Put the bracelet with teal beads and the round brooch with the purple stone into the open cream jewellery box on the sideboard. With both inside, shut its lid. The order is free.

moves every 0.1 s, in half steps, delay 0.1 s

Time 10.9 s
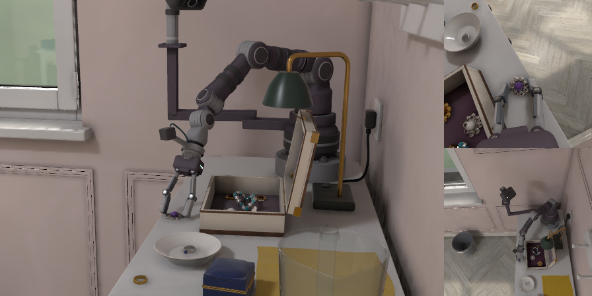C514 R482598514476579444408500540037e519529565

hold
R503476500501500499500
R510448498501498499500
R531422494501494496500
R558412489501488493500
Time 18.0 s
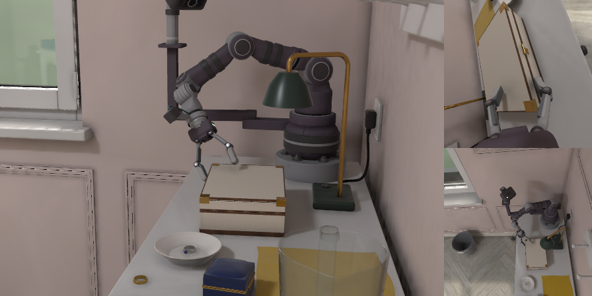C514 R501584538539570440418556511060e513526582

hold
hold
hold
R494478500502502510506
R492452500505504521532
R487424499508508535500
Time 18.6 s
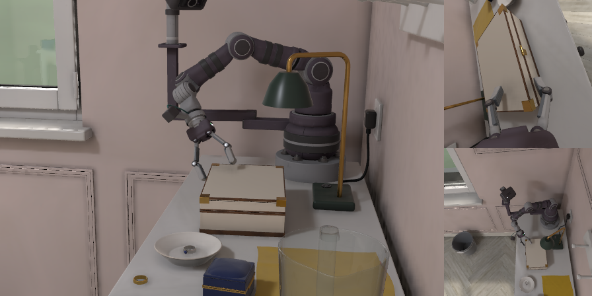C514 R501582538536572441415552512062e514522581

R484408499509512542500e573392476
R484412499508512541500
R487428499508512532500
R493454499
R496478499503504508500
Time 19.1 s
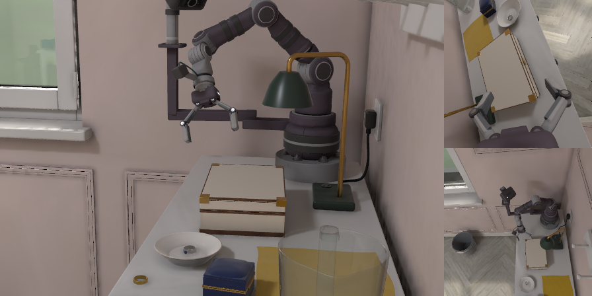C514 R498566538512582444406528521092e527505578

hold
R500498500
hold
hold
hold
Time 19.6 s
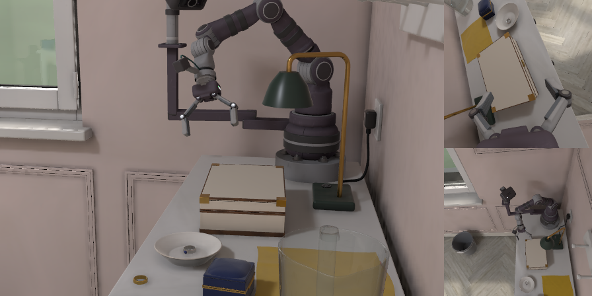C514 R498565538510582444406527522092e528504578

hold
hold
hold
hold
hold
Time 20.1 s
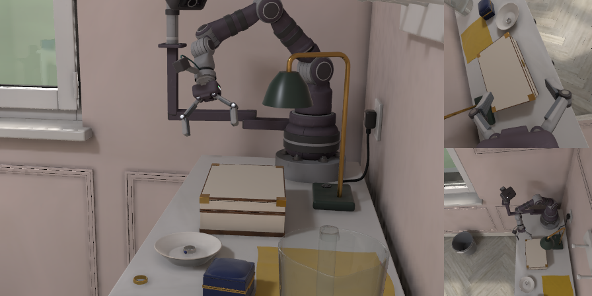C514 R498565538511582444406527522092e528504578

done
